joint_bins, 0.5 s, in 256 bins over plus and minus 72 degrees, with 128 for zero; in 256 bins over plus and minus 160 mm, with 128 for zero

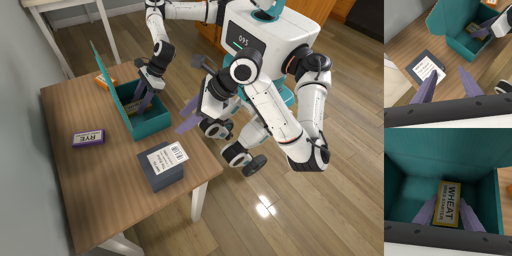R joints 93 32 -94 106 -122 80 79, 572 -107 23, 57 -1 -82, -2 -100 0, 56. L joints 74 42 -38 110 -100 102 17, 507 161 171, 42 -35 -84, -65 -76 0, 56. Torso joints 210. Base. Camera 688 490 644, -33 -50 -80, -85 53 2

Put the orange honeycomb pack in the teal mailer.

128 128 128 128 128 128 128 137 128 128 128 128 128 128 128 112 127 128 128 128
